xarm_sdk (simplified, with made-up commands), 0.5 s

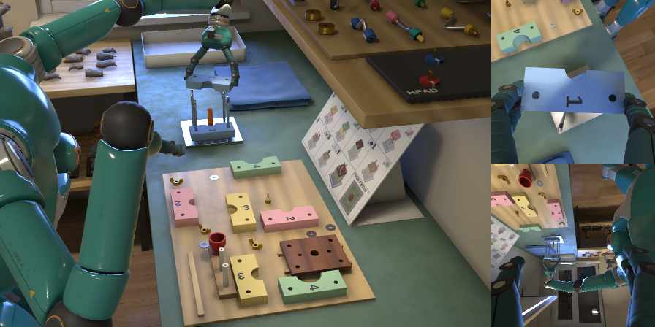R 302 -243 333, 8 76 -64, -100 10 -1, 126, tips 0 -75 146, 12 74 147, -12 74 147. L 570 401 184, -24 -42 -87, -87 49 0, 125, tips 0 74 146, 12 -68 147, -12 -68 147. Base. Camera 255 -1190 877, 22 83 -52, 97 -25 0
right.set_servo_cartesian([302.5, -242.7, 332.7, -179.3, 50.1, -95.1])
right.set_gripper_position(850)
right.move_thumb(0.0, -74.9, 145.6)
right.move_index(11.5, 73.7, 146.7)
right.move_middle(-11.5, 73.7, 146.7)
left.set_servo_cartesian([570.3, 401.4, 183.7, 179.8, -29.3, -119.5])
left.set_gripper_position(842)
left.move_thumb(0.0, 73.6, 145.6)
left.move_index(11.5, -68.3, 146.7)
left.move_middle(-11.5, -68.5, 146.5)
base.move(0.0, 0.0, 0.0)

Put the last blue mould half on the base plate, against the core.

right.set_servo_cartesian([302.3, -242.9, 332.0, -179.4, 50.1, -95.2])
right.move_index(11.5, 73.6, 146.8)
right.move_middle(-11.5, 73.6, 146.8)
left.set_servo_cartesian([567.4, 442.5, 174.8, 179.7, -29.4, -94.3])
left.set_gripper_position(742)
left.move_thumb(0.0, 36.8, 151.5)
left.move_index(11.5, -39.1, 150.1)
left.move_middle(-11.5, -36.5, 150.5)
base.move(-0.1, -0.2, 0.0)
